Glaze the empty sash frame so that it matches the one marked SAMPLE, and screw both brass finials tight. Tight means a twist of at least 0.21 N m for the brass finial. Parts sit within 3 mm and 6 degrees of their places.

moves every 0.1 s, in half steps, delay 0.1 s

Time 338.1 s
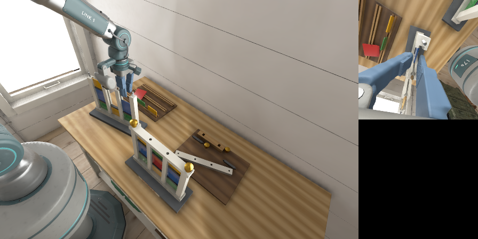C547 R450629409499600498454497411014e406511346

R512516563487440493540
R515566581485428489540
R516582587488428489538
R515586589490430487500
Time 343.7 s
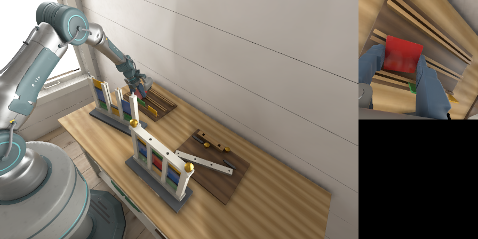C547 R462683470534593513585476454071e416555398

R498408496498502501500
R498392496496502502500
R501384497497504503500
R501380497497504503500
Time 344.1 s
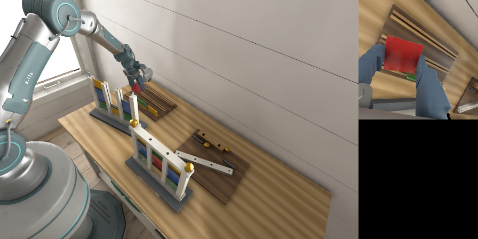C547 R462666470534593513585476453071e413545392

R500380496497504504500
R497380495496504502500
R493382490495504503500
R480386483496504504500
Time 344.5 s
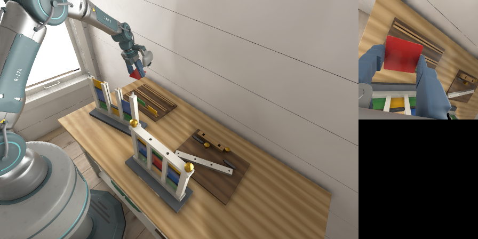C547 R462642470532594510584476452071e411536385

R468392471497504504500
R451404458497506504500
R437420445496506505500
R424442434494506506500
